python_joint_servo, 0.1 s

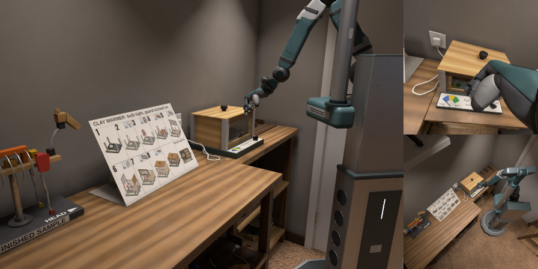R joints -59 22 136 -18 39, 273 417 191, -24 34 -91, 88 47 -6, 0, tips 21 44 80, 18 47 124, 6 43 74. Torso joints 778. Base. Camera -1062 800 471, 96 -12 -27, -12 -99 0
arm.servo_j([-1.028, 0.377, 2.379, -0.322, 0.688])
arm.gripper.move(0.000)
arm.move_thumb(0.021, 0.044, 0.080)
arm.move_index(0.018, 0.047, 0.124)
arm.move_middle(0.006, 0.043, 0.074)
torso.move(0.778)
base.move(0.000, 0.000, 0.000)

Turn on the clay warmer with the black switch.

arm.servo_j([-0.915, 0.419, 2.428, -0.451, 0.349])
arm.move_thumb(0.021, 0.045, 0.081)
arm.move_index(0.017, 0.047, 0.124)
arm.move_middle(0.006, 0.043, 0.075)
base.move(0.000, 0.000, -0.001)
